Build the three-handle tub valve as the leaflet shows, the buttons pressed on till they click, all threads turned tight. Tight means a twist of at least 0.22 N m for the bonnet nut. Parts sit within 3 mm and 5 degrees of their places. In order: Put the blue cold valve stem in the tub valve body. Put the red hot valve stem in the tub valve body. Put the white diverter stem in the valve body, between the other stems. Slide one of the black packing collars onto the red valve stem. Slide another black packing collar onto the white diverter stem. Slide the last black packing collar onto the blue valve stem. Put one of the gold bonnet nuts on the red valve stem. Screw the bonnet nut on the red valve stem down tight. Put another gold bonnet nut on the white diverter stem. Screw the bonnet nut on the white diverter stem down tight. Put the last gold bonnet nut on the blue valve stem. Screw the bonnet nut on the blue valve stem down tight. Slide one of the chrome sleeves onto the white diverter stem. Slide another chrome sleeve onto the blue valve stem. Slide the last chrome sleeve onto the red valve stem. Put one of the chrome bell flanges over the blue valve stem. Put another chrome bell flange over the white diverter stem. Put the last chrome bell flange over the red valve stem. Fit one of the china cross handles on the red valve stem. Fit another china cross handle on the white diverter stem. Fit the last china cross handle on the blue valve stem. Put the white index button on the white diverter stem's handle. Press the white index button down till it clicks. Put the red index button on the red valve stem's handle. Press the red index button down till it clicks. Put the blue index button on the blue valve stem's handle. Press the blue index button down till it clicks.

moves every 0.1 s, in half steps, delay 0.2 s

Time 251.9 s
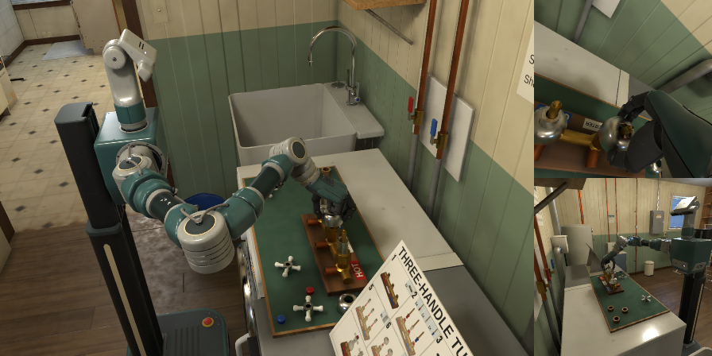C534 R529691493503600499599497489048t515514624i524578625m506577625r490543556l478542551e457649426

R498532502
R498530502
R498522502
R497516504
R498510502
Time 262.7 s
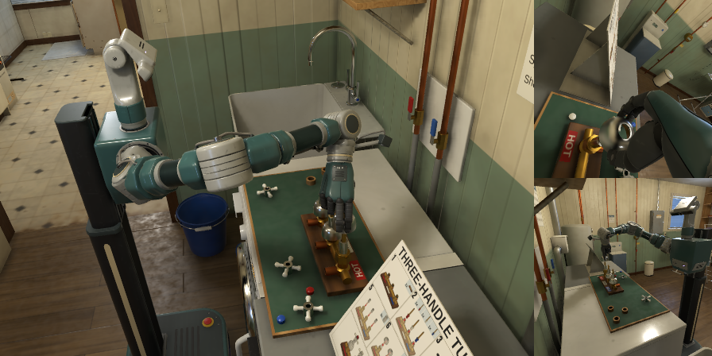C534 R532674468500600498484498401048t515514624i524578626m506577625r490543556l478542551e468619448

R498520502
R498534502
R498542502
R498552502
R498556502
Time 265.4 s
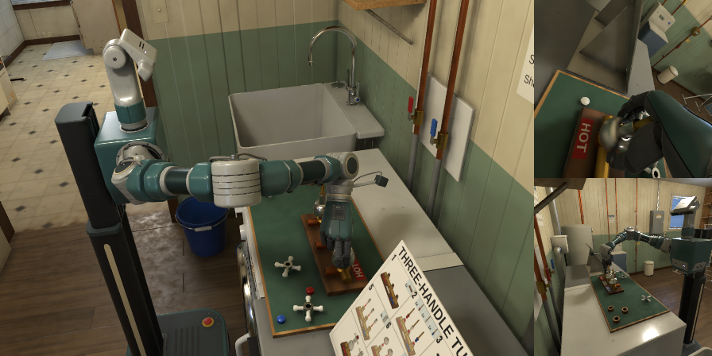C534 R533702468501600498484498401055t515511624i524581625m506581625r490543556l478542551e473630447

Rl500499504
R498488502t500496500i500505500m500505500
R498470502t500490500i500510500m500511500r500500502l501500502
R498456502500494500500t500490500i500511500m500511500r500500502
R496458501500486500500i500507500r500500502l500500502
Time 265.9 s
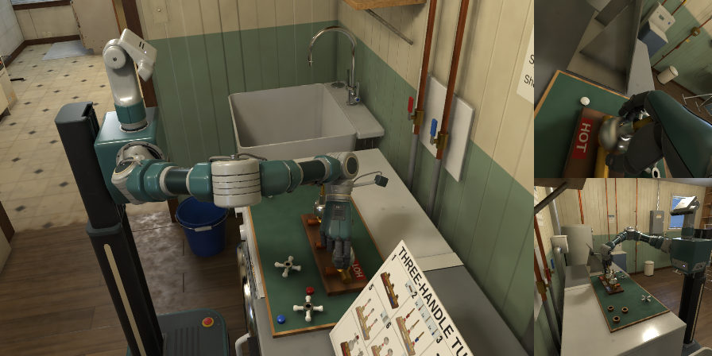C534 R533701468501600498484498401063t515508624i524586625m506585625r490541563l478539556e473629447

R496462501500476500500r500500502l500500502
R494460499498468500500
R493456495498462500500
R487458490500460500500
R482468483500462500500
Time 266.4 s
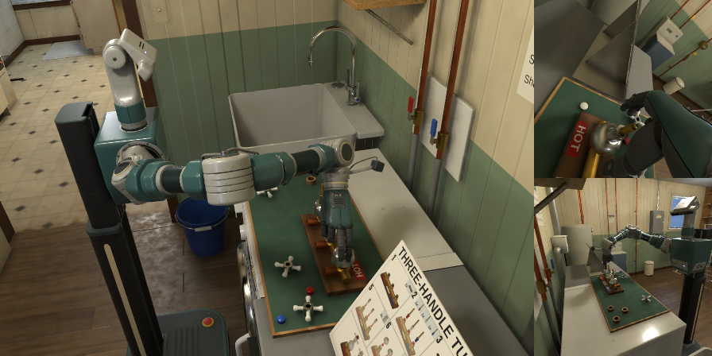C534 R532691468501600498498498400084t515498624i524596626m506596625r490541566l479539559e469625444

R475482476500462500500
R472500471500462500500
R470514471500460500500
R472522473500460500500e448544441
R475526476500462500500e450554444
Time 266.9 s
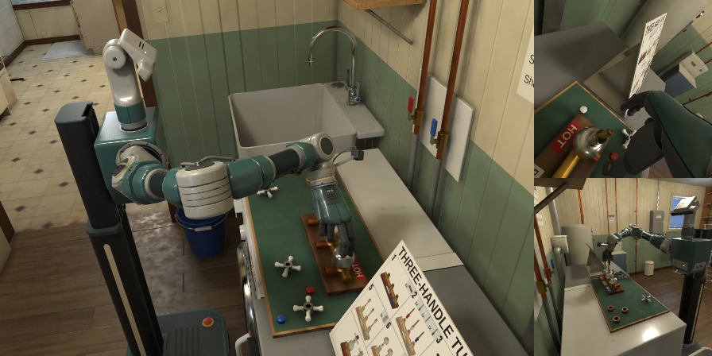C534 R528685463501600498532498405084t515498624i524596626m506596625r490541566l479539559e458625433

R477528478500462500500e449562448
R477530478500462500500e445562451
R475530478500462498500e440566454
R475528476500462498500
R475528476500462500500
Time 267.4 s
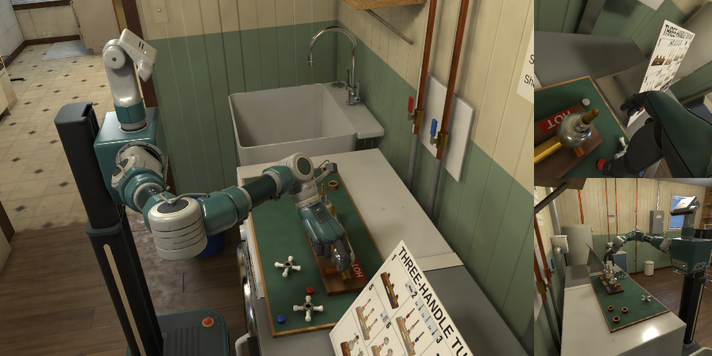C534 R522692456502600498561498421084t515498624i524596626m506596625r490541566l479539559e445637420

R477528478500460500500
R477530478500462500500
R477530478500462498500
R475528476500462498500
R475526476500460498500
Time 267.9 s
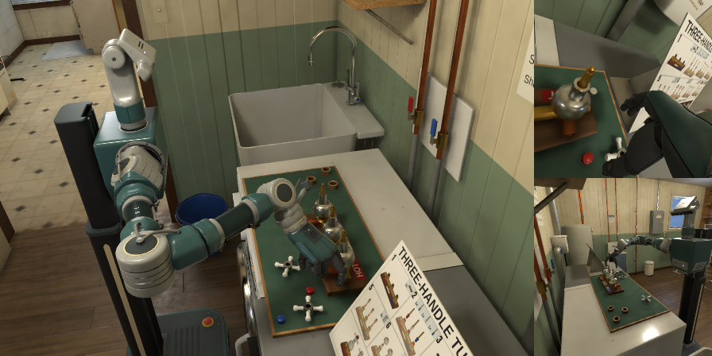C534 R517699450502600498584497446084t515498624i524596626m506596625r490541566l479539559e429650412

R476524474500460500500
R476520474500462500500
R477514476500466500500e444536497
R480508483500470500500e456530499
R487502490500478500500e473524502
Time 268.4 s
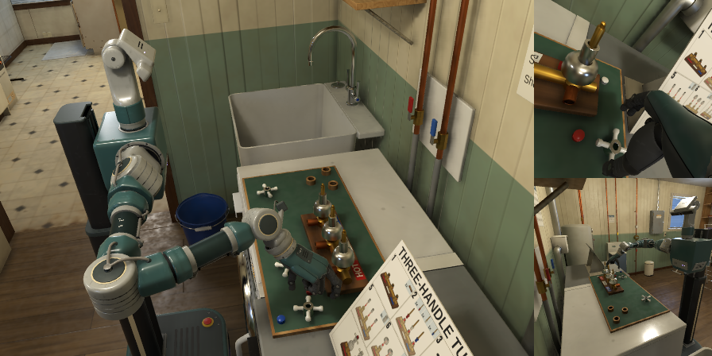C534 R512706443503600499597497477084t515498624i524596626m506596625r490541566l479539559e413660408

R493500495e488514502
Re496506501
hold
hold
R500514500
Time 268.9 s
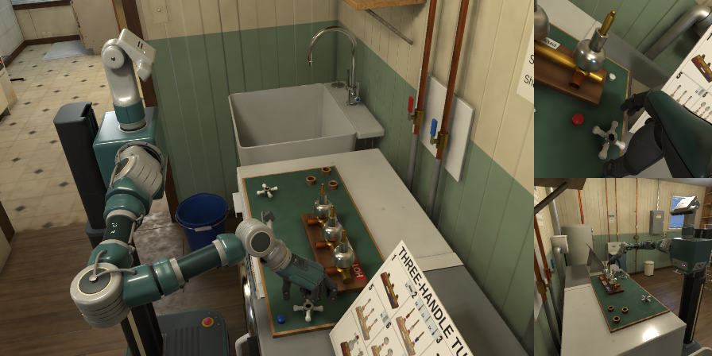C534 R509707440503600500600497492084t515498624i524596626m506596625r490541566l479539559e407665409

R502528498t500501500i500498500m500499500
R500538498t500505501m500498500
R500534500t500501500m500499500e498488498
R498528502
R498518502
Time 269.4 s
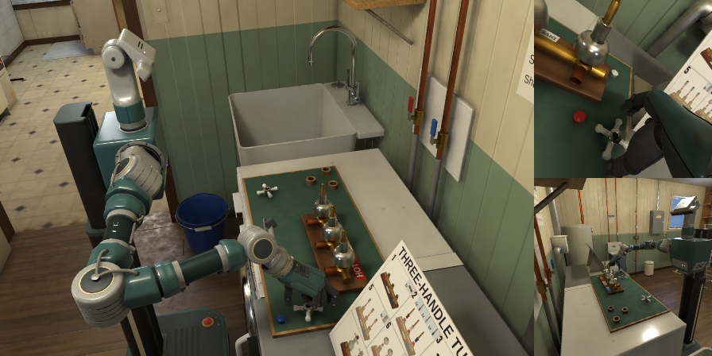C534 R509713440503600500600497492080t515500625i524595626m506595625r490541566l479539559e407665409

R498508502
hold
hold
Rt500503500i500498500m500497500
Rt500505500i500496500m500495500
Rt500505500i500496500m500495500
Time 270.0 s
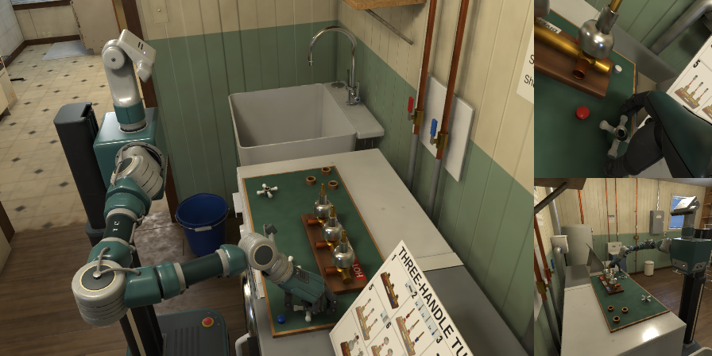C534 R509717440503600500600497492081t515499624i524594626m506595625r490541566l479539559e407663408

Rt500505500i500496500m500495500
Rt500505500i500496500m500495500
Rt500505500i500496500m500495500
Rt501500500i500496500m500495500
Rt500503500i500499500m500499500
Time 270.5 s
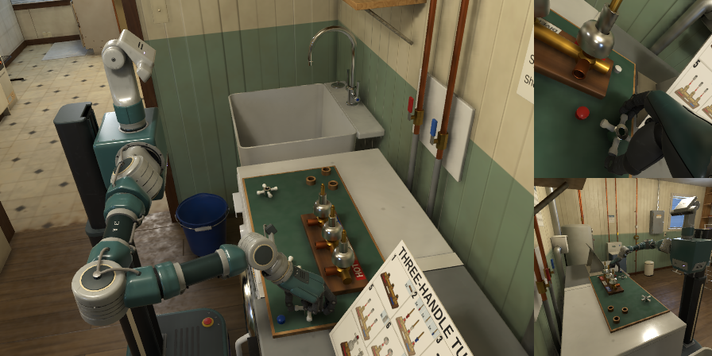C534 R509717440503600500600497492067t515505624i524588625m506587625r490541566l479539559e407663408

Rt500508500i499498500m500498500r500500499l500500499
Rt500514500i499497500m500497499r500500497l501500497
R498496502i499496500m500495499
R498486502t501513500i500493500m500493499r500500497
R499474504500498500500r500500497l501500497
R506464513500496500500
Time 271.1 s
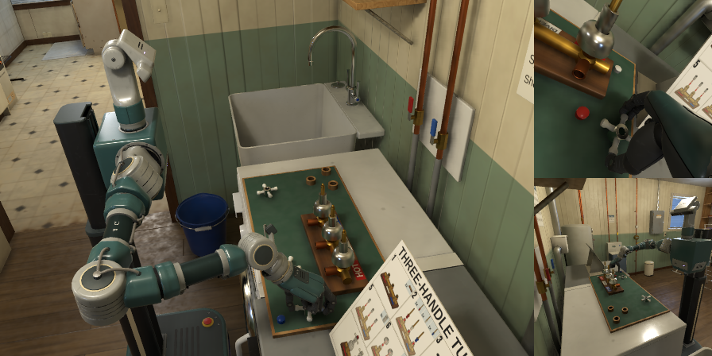C534 R509716440503600500600497492065t515507624i524588625m506587625r490541564l479539557e407663408

R515458523500494500500r500500497
R523446532500492500500i498492500m501498500r500500497l500500498
R529434535500490500500
R532420539500490500500r500501497l500501498
R532412543500490500500
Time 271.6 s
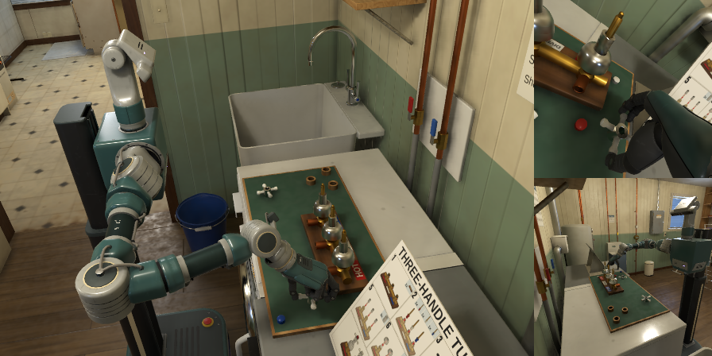C534 R512708443502600500600498495063t515508625i525588625m506583625r491540560l479539554e411661408

R533408546500490500500
R533408546500488500500r499501499l500501499
R535410546500488500500
R537414548498488500500e556450519
R540426553498490500500r500501499l500501500
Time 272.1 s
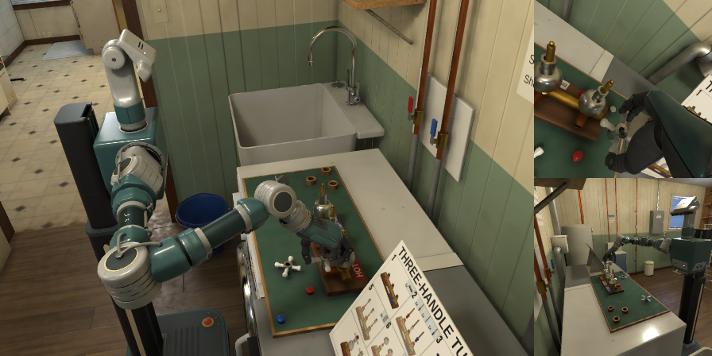C534 R521687454502600500600498505063t515508625i525588625m506583625r490541557l479540552e424653410

R542440555500490498500
R535472550500492500500
R527498536500492500500
R515508521
hold
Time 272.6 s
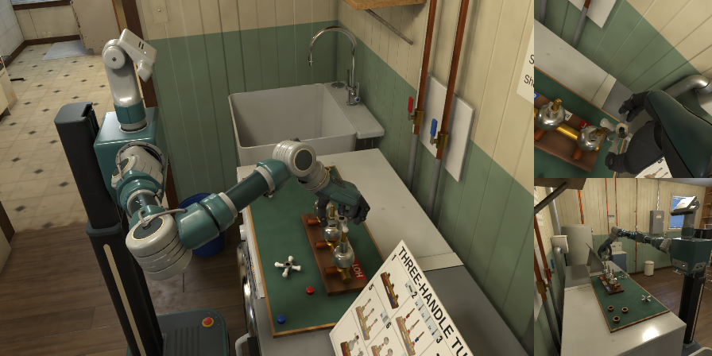C534 R531671466502600500599498514063t515508625i525588625m506583625r490543556l478542551e439641416

hold
hold
R494502499500504498500
R492504499500506498500
R492508499500506500500
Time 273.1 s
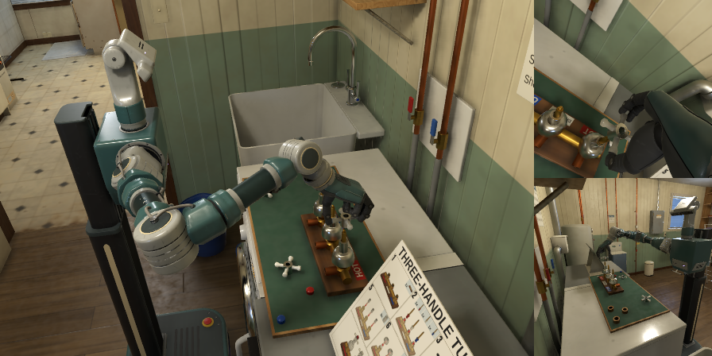C534 R533672468502600500599498516063t515508625i525588625m506583625r490543556l478542551e441640417

R494510501
R496516501
R498520502
R498526502
R498528502
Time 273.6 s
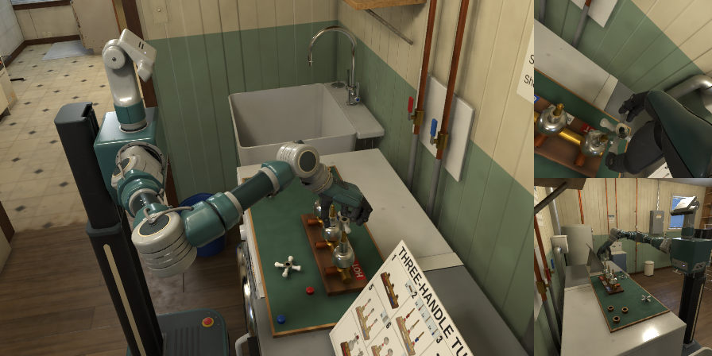C534 R532675468502600500599498512063t515508625i525588625m506583625r490543556l478542551e440641416

R498530502
R498528502
R496524501
R496516501
R498508502
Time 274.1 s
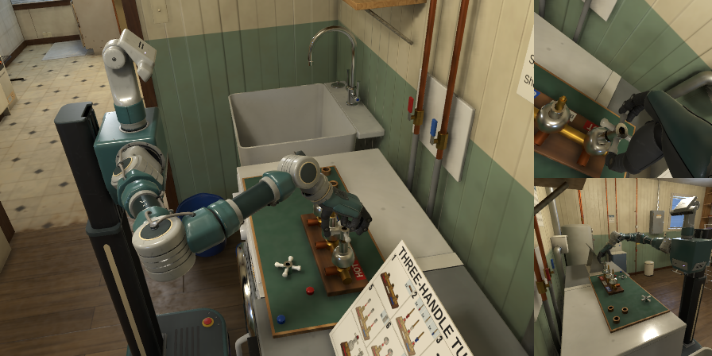C534 R532682468502600500599498512063t515508625i525588625m506583625r490543556l478542551e439643416

hold
Ri497491500m502498500
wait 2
Rt500506500i499496500m500499500
Rt500501500i501500500m499500500
Rt500499500i500501500m500501500
Rt500498500i500501500m500502500
Rt500498500i499502500m501503500
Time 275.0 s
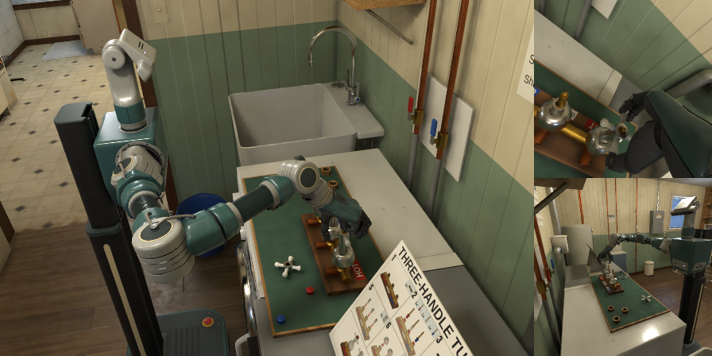C534 R532684468503600500599497513064t515508625i525589625m506583625r490543556l478542551e439644416

Rt500497500i499503500m500504500
Rt500493500i499507500m501511500r500500503l500500502
Rt500494500i499505500m500509500r500499504l500499503
Ri500501500r500498507l501498506
Ri500498500m500501500
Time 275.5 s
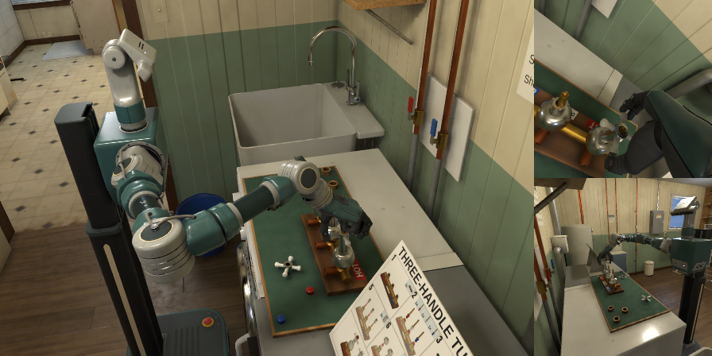C534 R532685468502600500599498513073t515503625i524594625m506589625r490543557l478542551e439644416

R498488502t500498500i500501500m500502500r500500503l500500503
R498470502i500501500r500500502l500500502
R489450504500502500500r500500502l500500502
R476438509500506500500e492484499
R451444515500510500500e481492493
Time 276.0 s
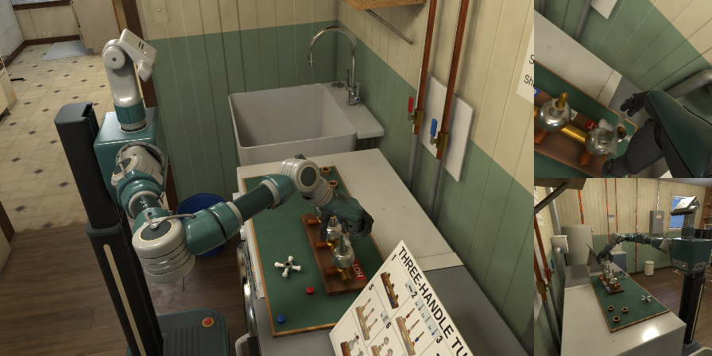C534 R532683468502600500599498512083t515498625i524596625m506596625r490541564l478540557e439644416

R426460521500514500500r500499501l500499501e468500487
R407492524500518500500
R405522524500518500500
R414548521500518500500
R422566520500518502500
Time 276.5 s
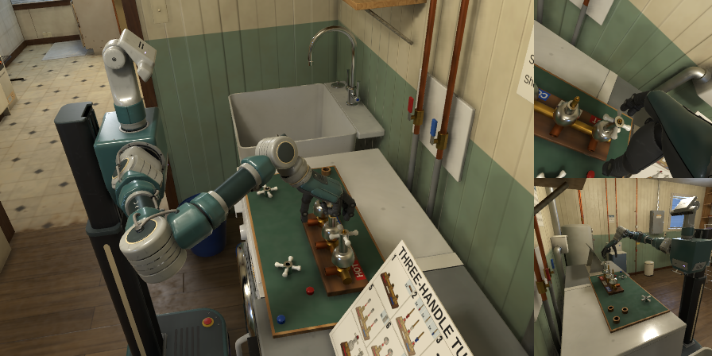C534 R519672471503600500600497503084t515498625i524596625m506596625r490540566l478539560e434643414

R432578518500518502500
R445586516500518502500
R460590512500518500500
R474592508500518500500
R485582506500516500500
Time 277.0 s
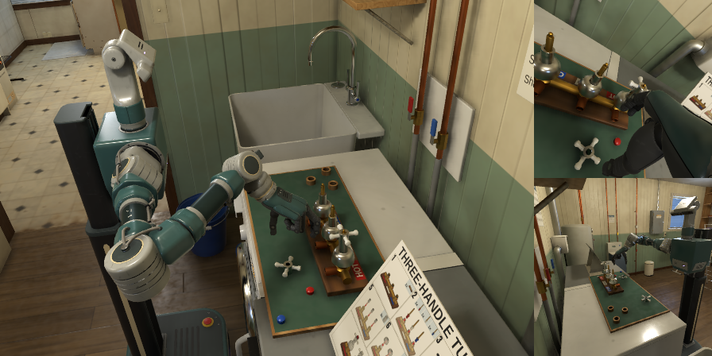C534 R501689475503600500599497487084t515497625i524596625m506596625r490540566l478539560e427651411

R493566503500514502500
R498542502500510500500
hold
hold
hold
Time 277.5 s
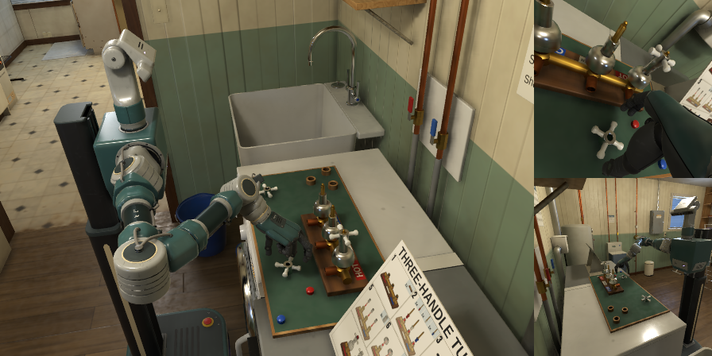C534 R498707476503600500597497474084t515497625i524596625m506596625r490540566l478539560e429652411

hold
R498514502498502502500
R500528500498504502500t500501500i500499500m500499500
R500538500t501504500i500497500m500497500l501500499
R500534500t500501500i500499500m500499500l501500500
R496528501
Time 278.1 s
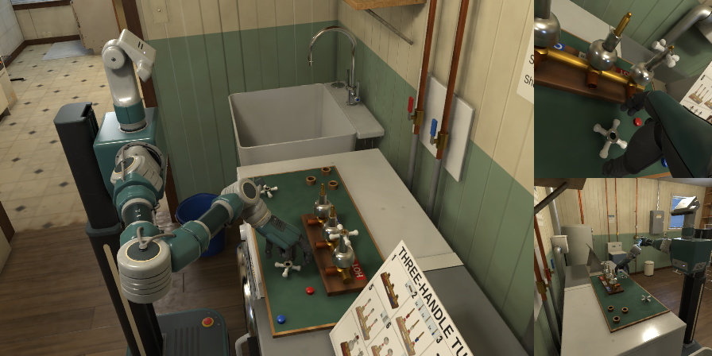C534 R498710476502600499596498472083t515498625i524596625m506596625r490540566l478539560e430652412

R496518501
R497508504
hold
hold
Rt500502500i500497500m500497500
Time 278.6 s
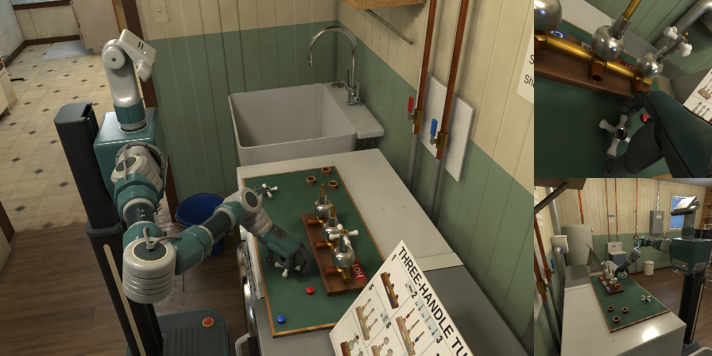C534 R498717476502600499596498472081t515499625i524595625m506595625r490540566l479539560e431653412

Rt500504500i500495500m500495500
Rt500504500i500495500m500495500
Rt500504500i500495500m500495500
Rt500504500i500495500m500495500
Rt500504500i500495500m500495500
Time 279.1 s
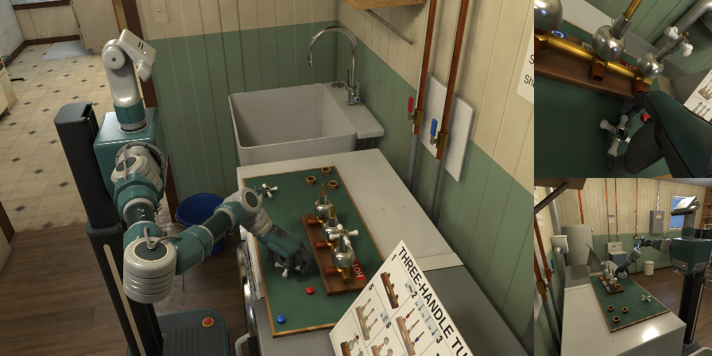C534 R498717476502600499596498472073t515502625i524590625m506590625r490540566l479539560e432653412

Rt500501500i500495500m500495500
Rt500499500i499500500m500499500
Rt500505500i499498500m500499500
Rt501511500i499497500m500498500r500500498l500501498
R498496502t501514500i500494500m500496500r500500497l500500497
R498486502m500495499l501500497
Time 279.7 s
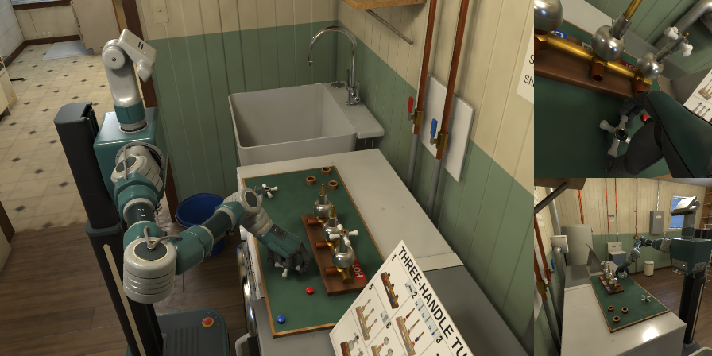C534 R498717476502600499596498472068t515503624i523586625m506586625r490540566l479539560e432653412

R500474502t500512500i500492500m500493499r500500497l501500497
R503460505500496500500r500500497
R507450507500490500500l500500498
R515436510500484500500r500500497l500500498
R520424515500482500500
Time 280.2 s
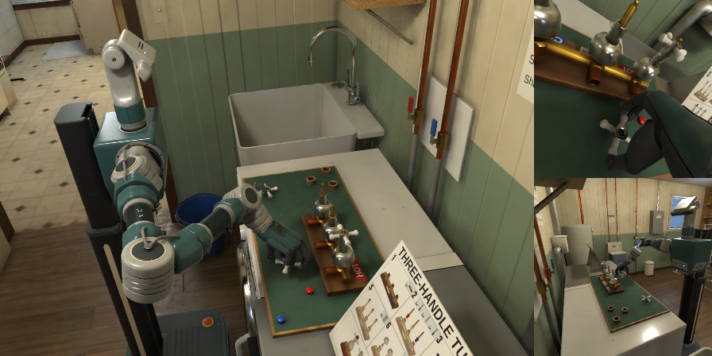C534 R499712476502600499596498473065t515506624i524586625m506585625r490540562l479539556e431653412

R528412518500480500500r500501497l500501498
R535406524498480500500
R542406527500478500500
R548410532500478500500t501513500m501496500r499501499l500501499e536458518
R555418535500480500500
